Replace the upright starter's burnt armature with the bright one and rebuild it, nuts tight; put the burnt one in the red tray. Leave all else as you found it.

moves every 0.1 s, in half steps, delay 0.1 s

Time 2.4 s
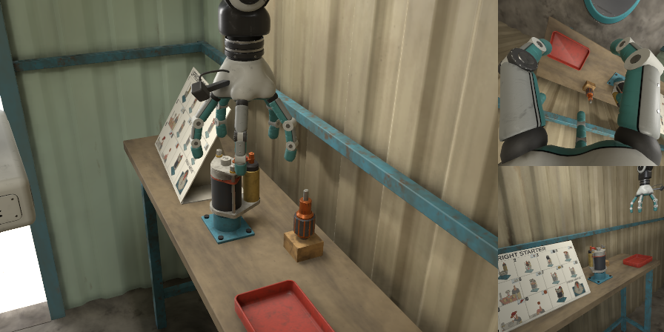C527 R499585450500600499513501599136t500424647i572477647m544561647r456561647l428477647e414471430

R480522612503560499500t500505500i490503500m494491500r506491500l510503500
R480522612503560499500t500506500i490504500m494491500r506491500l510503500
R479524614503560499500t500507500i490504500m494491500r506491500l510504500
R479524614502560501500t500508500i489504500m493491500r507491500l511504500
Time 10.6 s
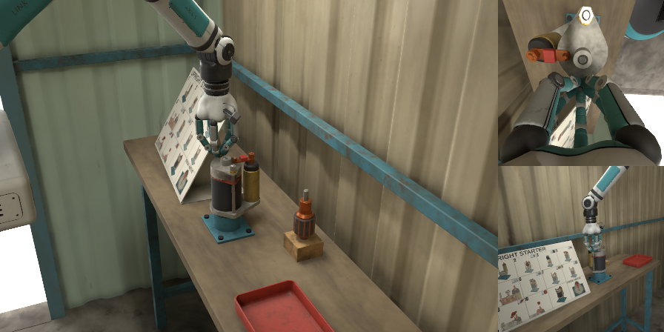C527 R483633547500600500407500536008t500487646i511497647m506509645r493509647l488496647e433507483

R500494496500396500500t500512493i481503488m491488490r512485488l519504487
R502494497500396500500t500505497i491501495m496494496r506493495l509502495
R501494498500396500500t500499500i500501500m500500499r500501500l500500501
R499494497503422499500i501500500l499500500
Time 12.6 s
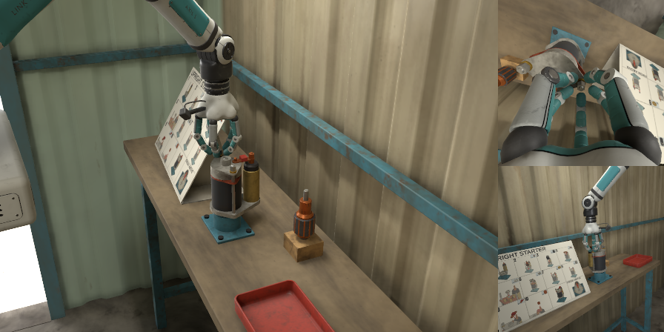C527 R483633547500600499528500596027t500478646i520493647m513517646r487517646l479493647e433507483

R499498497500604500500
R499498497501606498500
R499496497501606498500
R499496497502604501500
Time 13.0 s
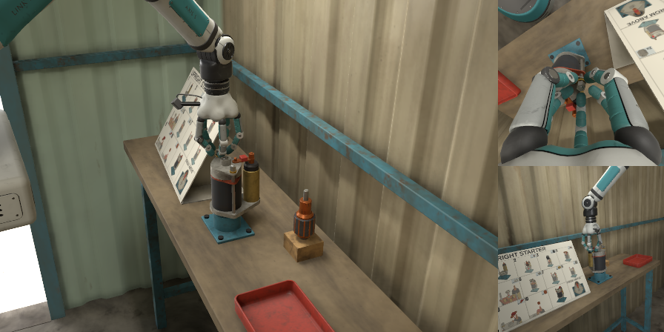C527 R483633547500600499588500547027t500478646i520493647m513517646r488517646l479493647e433507483

R500498496502604501500
R500498496500604500500
R498498496500604500500
R497498498500604500500
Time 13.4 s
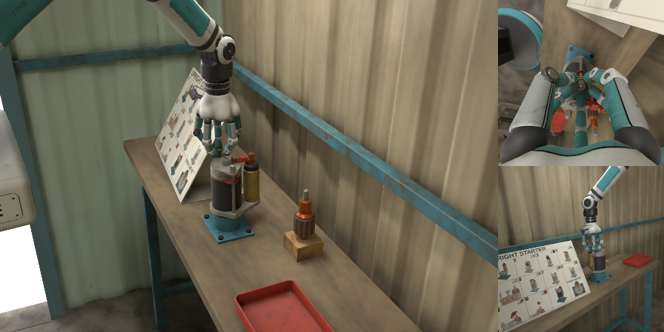C527 R483633547500600500595500470027t500478646i520493647m513517646r488517646l479493647e434507483

R499498497500604500500
R499498497500604500500
R499498497500604500500
R499496497501604498500
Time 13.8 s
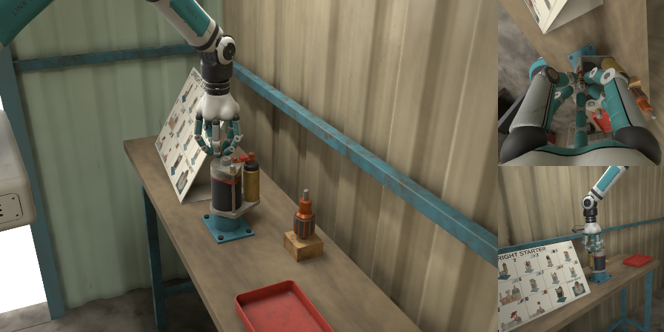C527 R483633547499600500546500411027t500478646i520493647m513517646r488517646l479493647e434507483

R499496497501604498500t500502500i497501500m499498500r501498500l503501500
R498498496500604500500t500504500i495502500m497497500r502496500l505501500
R498498496500592500500m497497500
R499498497500552500500t500504501i495502500m497496500r503496500l505502500
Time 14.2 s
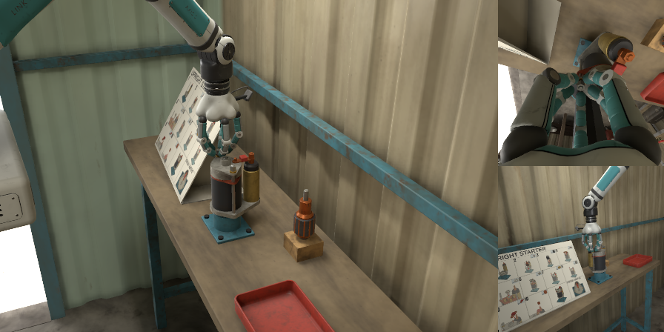C527 R483633547500600500470500405022t500481646i518494647m511515646r489515646l482494647e434507483

R499498497500516500500t500504501i495502500m498496500r503496500l505502500
Rt500504500i495502500m498496500r503496500l505502500
Rt500506500i494502500m497496500r503496500l506502500
Rt500506500i499500499m497496500r503496500l501500499
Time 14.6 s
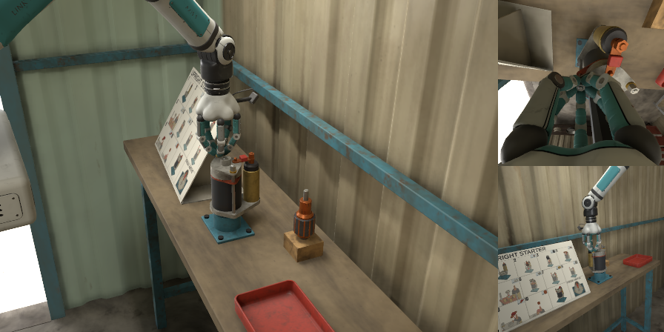C527 R483633547500600500456500410013t500486647i513496648m509512647r491511647l487496647e434507483

R499498497500486500500t500502499i496501498m498498499r502498499l504501498
R498498496500448500500t500506495i488504492m494492493r507491493l512504492
R498498496500412500500t500511492i481506488m490486488r511486488l519506488
R499498497500398500500t500514491i479507486m489484487r513484486l520508486
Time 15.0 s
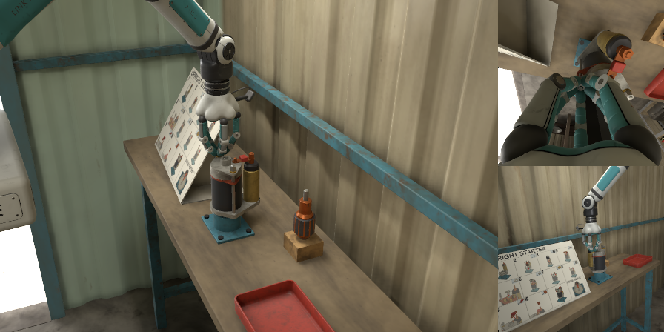C527 R483633547500600500481500402010t500487647i512496647m508510646r492510647l488496647e434507483

R499496497500396500500r512485487l519508487
R499496497500394500500
R499496497502394501500r512486488
R499496497502396501500
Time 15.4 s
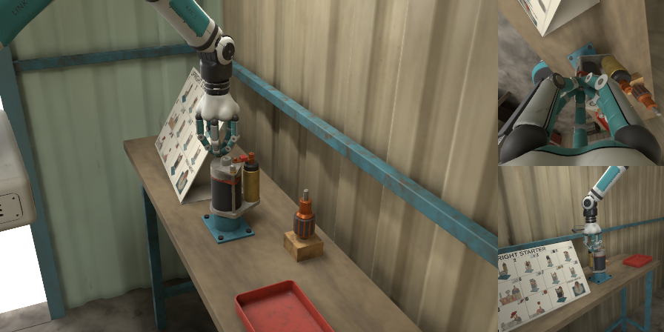C527 R483633547500600499557500418008t500488646i511496647m508510646r492509646l489496646e433507483

R499496497500396500500
R499496497500396500500
R499496497500396500500
R498496496500396500500
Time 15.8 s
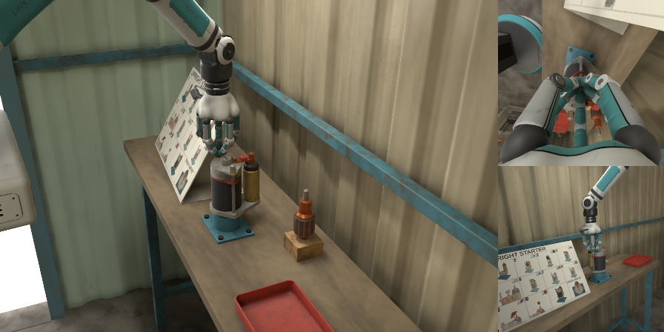C527 R483633547500600500599500483008t500488646i511496647m508510646r492509646l489496646e434507483

R498496496500396500500
R499496497500394500500
R499496497500394500500
R499496497500396500500
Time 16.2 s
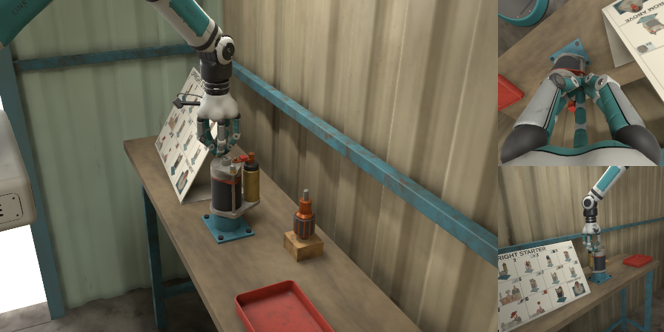C527 R483633547500600500581500559009t500488646i511496647m508510646r492509646l489496646e433507483

R499496497500396500500t500512493m489484488r514486488l518508488
R499496497500396500500
R498496496500396500500
R498496496500396500500
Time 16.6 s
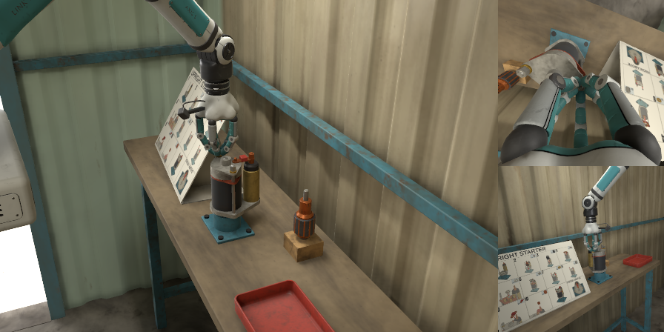C527 R483633547500600500515500599009t500488646i511496647m508510646r492509646l489496646e433507483

R499496497500396500500
R499496497500394500500
R498496496500394500500
R498496496500396500500
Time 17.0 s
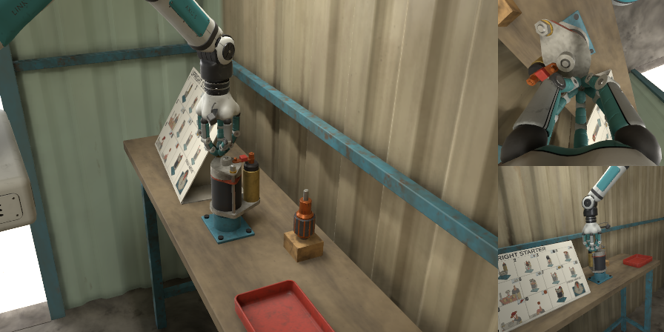C527 R483633547500600500440500580009t500488646i511496647m508510646r492510646l489496646e433507483

R498496496500396500500
R498496496500396500500
R498496496500396500500
R499496497500396500500t500510494i484506490m491487490r511489490l514507491
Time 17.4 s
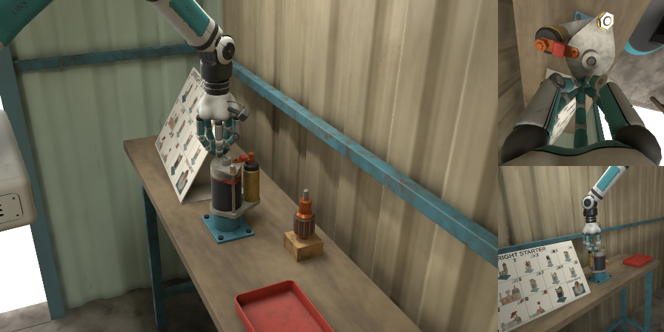C527 R483633547500600500401500514009t500488646i511496647m508510646r492510646l489496646e433507483

R499496497500396500500t500504498i494503497m496495497r505495497l506503497
R498496496502398501500t500499500i501500500m500501500r499500500l499500500
R498496496502430501500
Rt500499499m501500499r500501499
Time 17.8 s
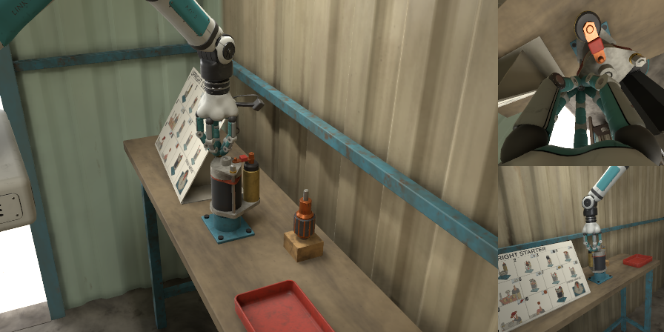C527 R483633547499600500418500442012t500486647i513496647m508511647r491510647l487495647e434507483

R499498497500530500500i500500499m501500499r500501499l500500499
R499498497500578500500t500498499i502499499m502502499r499502499l498500499
R500498496500600500500t500493500i507498499m504506500r497506500l493498499
R500496496500604500500i509497499l492498500
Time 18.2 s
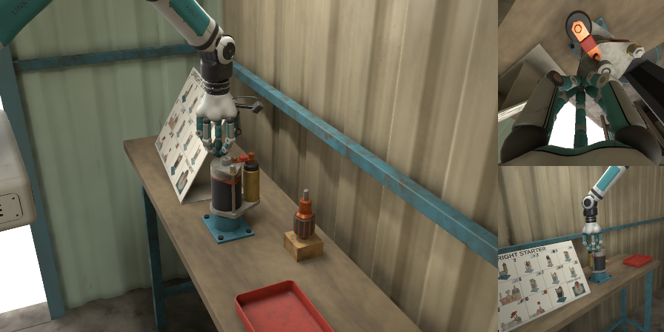C527 R483633547499600500404500471015t500485646i515495647m510512646r491512646l486495646e434507483

R499496497500604500500t500495501i506498500r497505501l494498501
R499498497500606500500i502499501m501502501
R498498496500606500500
R498498496500604500500
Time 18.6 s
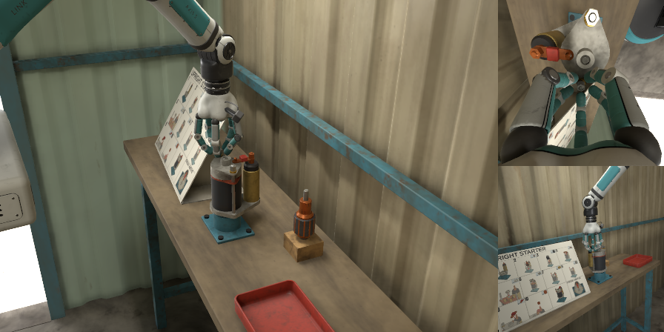C527 R483633547500600500413500549027t500479646i521493647m513517646r488517646l480493647e434507483

R498498499500604500500
R499498497500604500500
R499498497500604500500
R499496497500604500500
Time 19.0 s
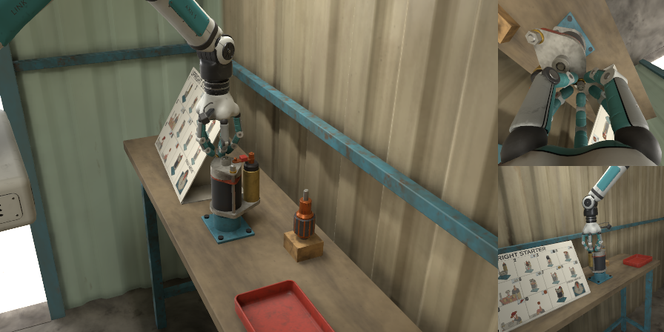C527 R483633547500600500473500596027t500478646i521493647m513518647r487517647l479493647e433507483

R499496497500604500500
R499498497500604500500
R499498497500604500500
R499498497500606500500
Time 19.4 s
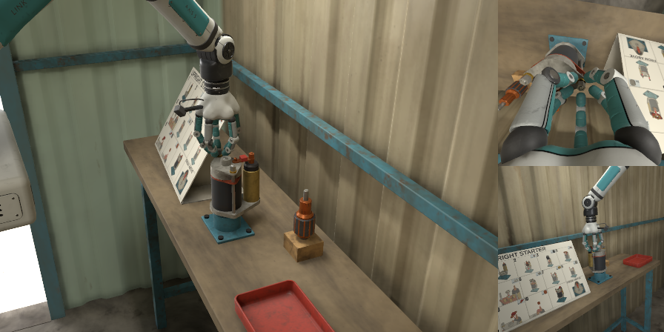C527 R483633547500600500550500587027t500478646i521493647m513518647r487517647l479493647e433507483

R499498497500606500500
R498498496500604500500
R498498496500604500500
R499498497500604500500
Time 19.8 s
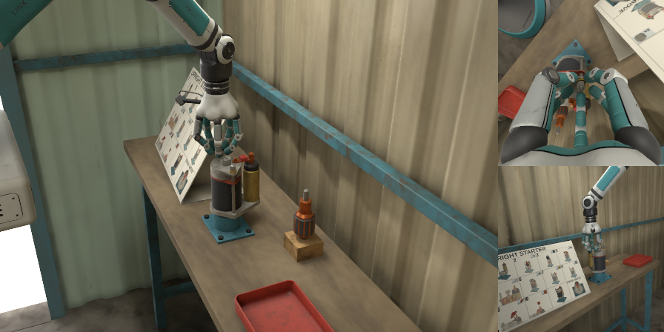C527 R483633547500600499597500525027t500478646i521493647m513518647r487517647l479493647e433507483

R499498497501604498500
R500496496501604498500
R499496497502604501500
R499498497502604501500
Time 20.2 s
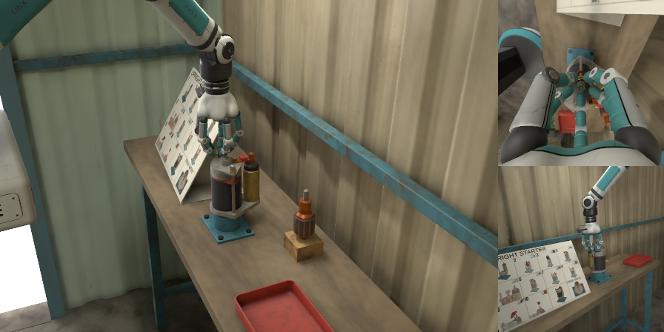C527 R483632547500600500586500448027t500478646i521493647m513518647r487517647l479493647e433507483

R499498497500604500500
R498498496500604500500
R498498496500604500500
R499498497500606500500t500503500i496502500m498497500r502497500l504501500
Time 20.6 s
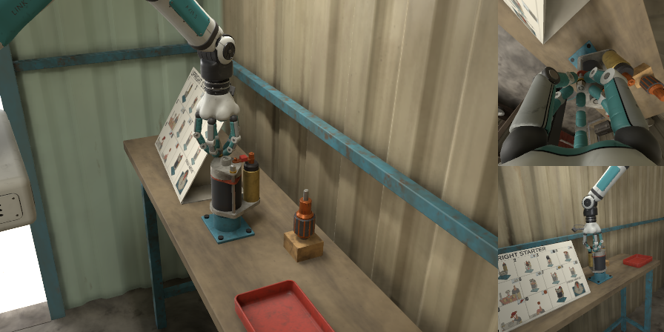C527 R483633547499600500523500403027t500478646i521493647m513518647r487517647l479493647e434507483

R499496497500606500500t500505500i495502500m497496500r503496500l505502500
R499496497500584500500t500505500i495502500m497496500r503496500l505502500
R499498497500542500500t500505500i494502500m497496500r503496500l505502500
Rt500505500i494502500m497495500r503496500l506502500
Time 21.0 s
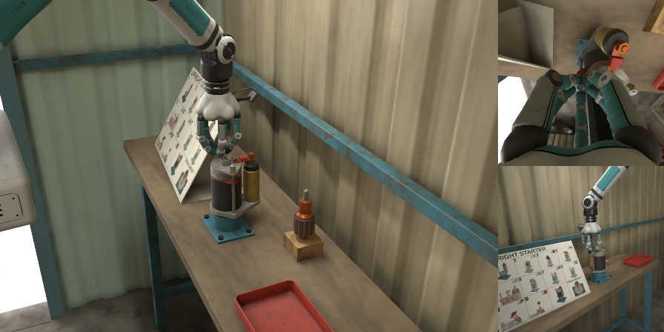C527 R483632547499600500458500409018t500483647i516495647m510514647r490514647l484495647e434507483

Rt500505500i494502500m497495500r503496500l506502500
Rt500500499i494502499m496495499r503495499l506502499
R498498496500480500500t500501499i497501498m498498499r501499499l503501498
R498498496500438500500t500506497i490503494m495493495r505493495l510503494
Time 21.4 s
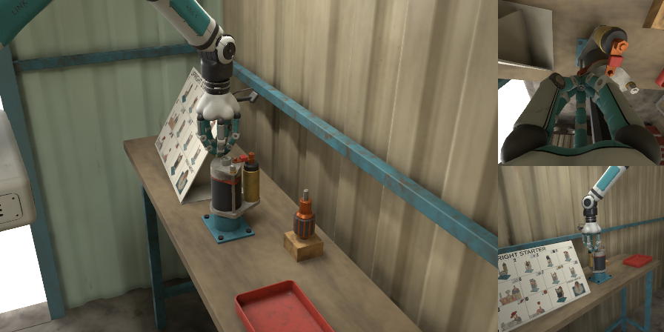C527 R483632547499600500458500409012t500485647i513496648m508511648r492511647l487496648e434507483

R499498497501408498500t500512494i483505489m491488490r509488491l516505489
R499498497501398498500t500516492i477506485m488483487r512484488l521507486
R498496496500396500500t500514492
R499496497500394500500i478505486m490483488
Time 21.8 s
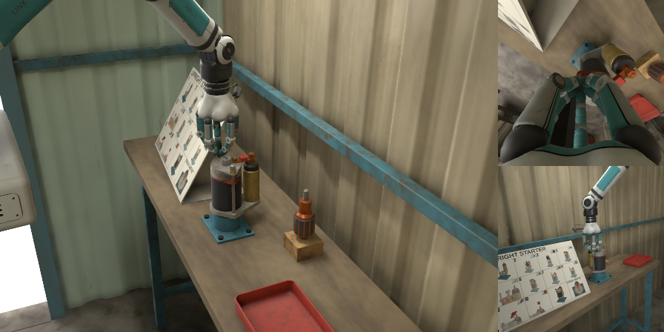C527 R483633547500600500524500403008t500487646i512497647m506510646r493509646l489496647e433507483

R499496497500394500500
R499496497500396500500i478504486
R499496497500396500500
R499496497500396500500
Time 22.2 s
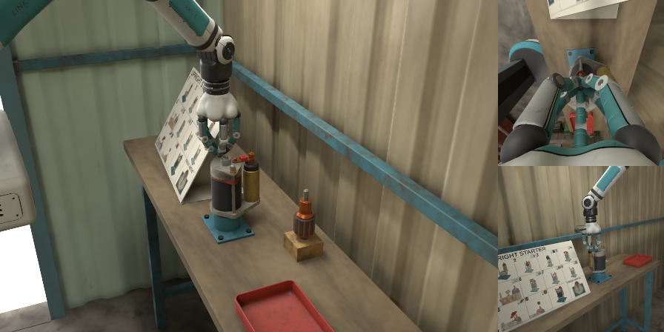C527 R483633547500600500586500450008t500487647i512498647m506510646r493509646l489497647e433507483

R498496496500396500500
R498496496500396500500
R499496497500396500500
R499496497500394500500i478503485m491483487l520505487
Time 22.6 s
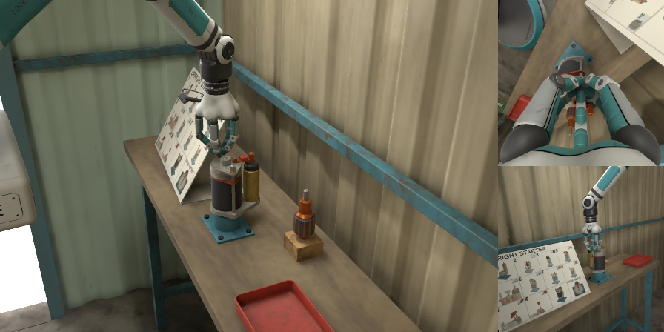C527 R483633547500600500597500526008t500487646i512498647m506510646r493509646l489497647e433507483

R498496496500394500500
R498496496500396500500
R498496496500396500500
R498496496500396500500
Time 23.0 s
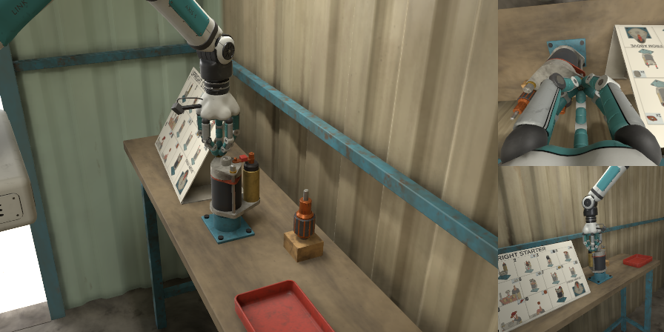C527 R483633547500600500549500587008t500487646i512497647m507510646r493509646l489497647e433506483

R498496496500396500500i478502486m492483488
R499496497500396500500
R500496496500396500500
R499496494500394500500
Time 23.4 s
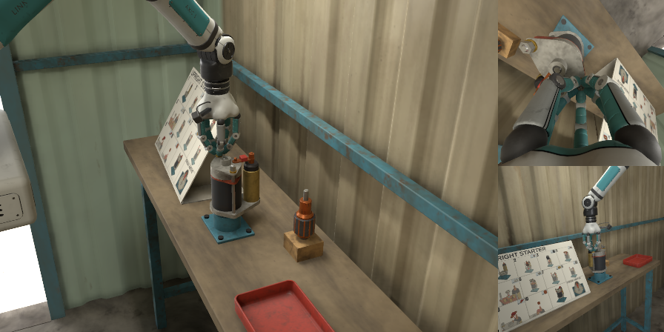C527 R483633547500600500472500596008t500487647i512497647m507509646r493509646l489497647e433507483

R498496496500394500500
R498496496500396500500
R500496496500396500500
R500496496500396500500
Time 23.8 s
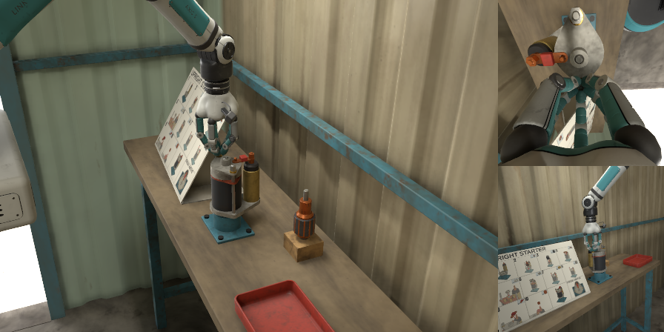C527 R483633547500600500412500547008t500487647i512497647m507509646r493509646l489497647e433507483

R500496496500396500500
R499496497500396500500t500511494i484502491m494488493r507490493l514504492
R499496497502396501500t500503499i495500498m498496498r502497498l504501498
R499496497502402501500t500499500i501500500m500501500r500501500l499500500
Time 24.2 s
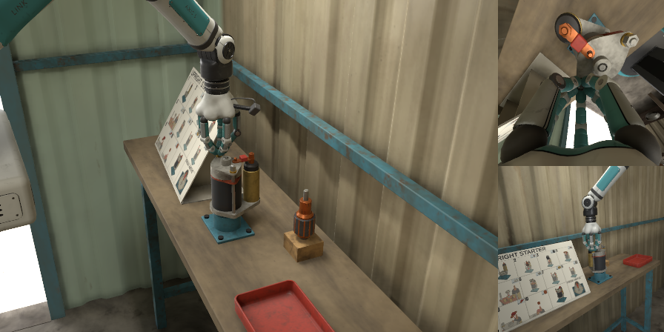C527 R483632547500600500404500470008t500487647i512497647m507510646r493509646l488497647e433507483

R500496496501438498500
R499498497501486498500t500499499i500500499m501500499r500500499l500500499
R498498496500542500500i500499499m501500499r500500499l500500499
R499498497500584500500t500497499i503498499m502502499r498502499l497499499
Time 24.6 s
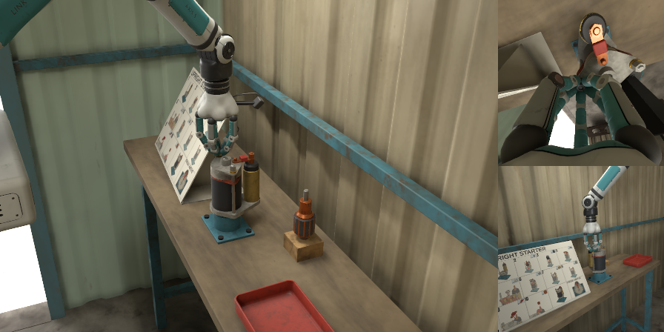C527 R483632547500600500418500443012t500485647i514497647m508511647r492511646l486496647e433506483

R499498497500600500500t500493500i508497499m504505500r495506500l493497499
R499498497500604500500t500493500i507497500m504506500r494508500l492497499
R499498497500606500500t500496500r496505500l495498500
R498496496500606500500m502502501r499502501
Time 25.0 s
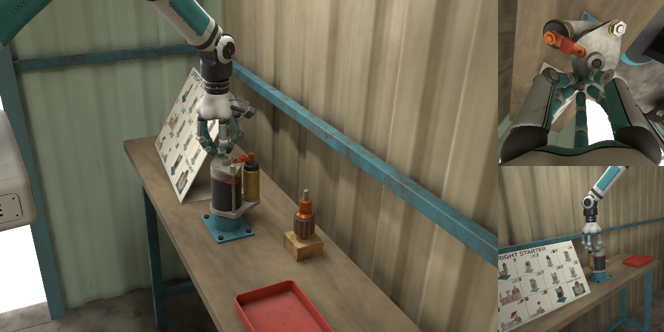C527 R483632547500600500401500515025t500478646i520494646m511516646r487517646l480494646e433507483

R498496496500604500500m501501501
R499498497500604500500
R499498497500604500500
R499498497500604500500
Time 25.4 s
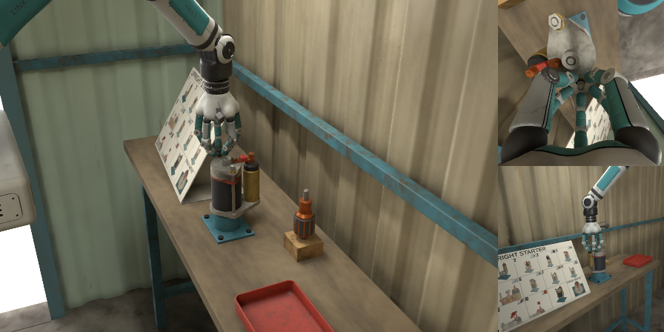C527 R483632547500600500441500581028t500478646i521493647m513517647r487518647l479493646e433507483

R499498497500604500500
R499498497500604500500
R499498497501604498500
R498498496501604498500
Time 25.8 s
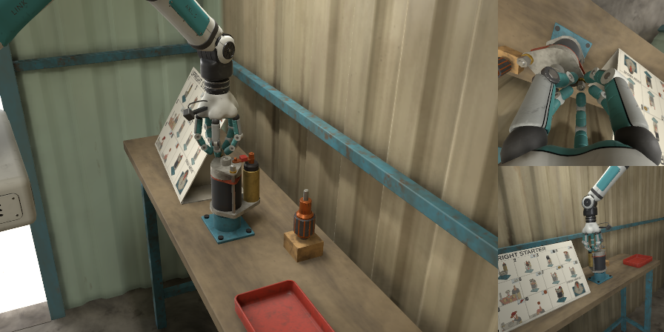C527 R483632547500600500516500599027t500478646i521493647m513517647r487518647l479493646e433507483

R498496496500604500500
R499496497502606501500
R499498497502606501500
R500498496500604500500
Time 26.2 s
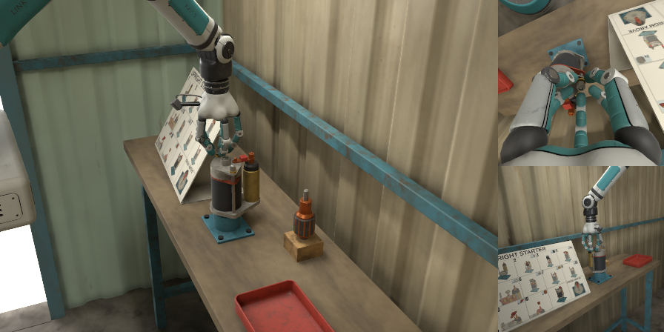C527 R483632547500600500582500557027t500478646i521493647m513517647r487518647l479493646e433506483

R499498497500604500500
R499498497500604500500
R499498497500604500500
R499498497500604500500
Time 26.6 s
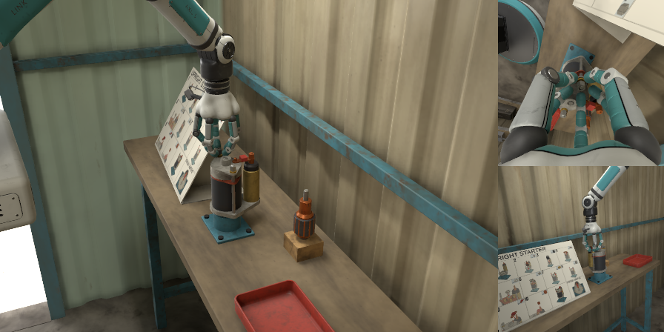C527 R483632547500600500598500482027t500478646i521493647m513517647r487518647l479493646e433507483

R498496496500604500500
R498496496501604498500
R499498497501604498500
R499498497500604500500
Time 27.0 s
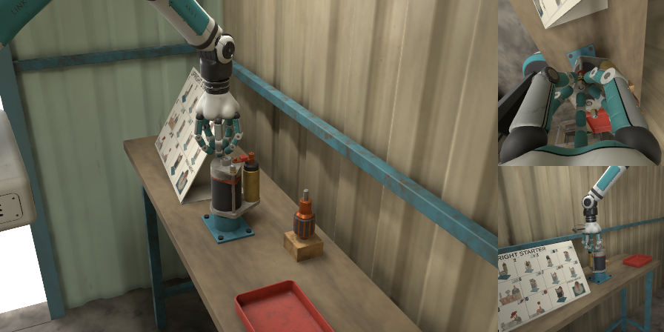C527 R483632547500600500556500417027t500478646i521493647m513517647r487518647l479493646e433506483

R499498497500606500500i499500500m499499500r501499500
R499498497500606500500t500503501i496501500m497496500r503496500l503501501
R498498496500604500500t500504501i495502500r503495500l504501501
R499498497500576500500t500505500i495502500m497495500r503495500l505501500
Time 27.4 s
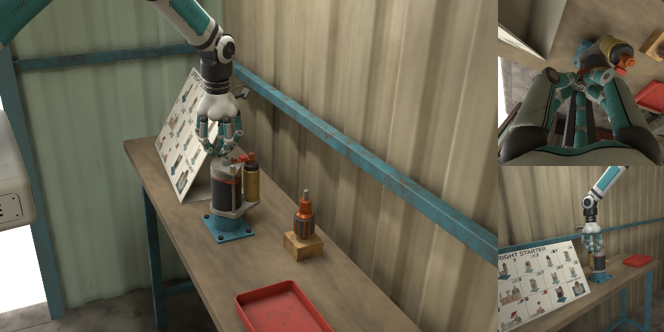C527 R483632547500600500479500402024t500480647i519493647m511516647r489516647l480494647e433507483

R499496497501534498500t500506500i495502500m496495500r504495500l506502500
Rt500506500i495502500m496495500r504495500l506502500
Rt500505500i495502500m496495500r504495500l506502500
R499498497t500504500i494502500m499499499r501499499l506502499
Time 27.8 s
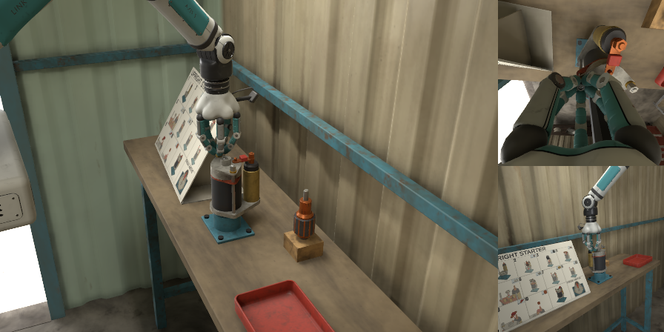C527 R483632547500600500456500410012t500486647i514496647m508511648r492511648l486495648e433506483

R499498497500472500500t500503498i497501498m497496497r503496497l504501498
R499500497500430500500t500508495i490503493m492490492r508489492l511504493
R499500497500404500500t500513492i483505488m488484488r513483487l517506488
R499498497500396500500t500515491i480506487m487482486r514481485l520507486
